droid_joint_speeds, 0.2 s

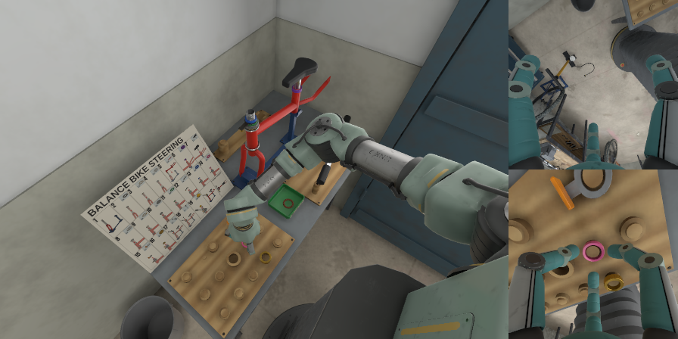R joints 65 30 -108 87 -133 71 22, 457 -166 52, 0 0 -100, -90 -44 0, 45, tips 0 -30 146, 26 16 147, -26 16 147. L joints 135 58 -106 102 -114 138 -98, 408 350 593, 0 0 -100, 0 -100 0, 142, tips 0 82 147, 71 -41 147, -71 -41 147. Torso joints 480. Base. Camera 246 47 897, 34 -45 -82, -82 -57 -3

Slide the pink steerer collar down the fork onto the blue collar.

[-0.12, -0.06, 0.01, -0.19, 0.01, -0.11, -0.05, 0.69, 0.000, 0.000, 0.000, 0.000, 0.000, 0.000, 0.000, 0.000, 0.000, 0.00, 0.00, 0.00, 0.00, 0.00, 0.00, 0.00, 0.00, 0.000, 0.000, 0.000, 0.000, 0.000, 0.000, 0.000, 0.000, 0.000, 0.000, 0.000, 0.000, 0.00]
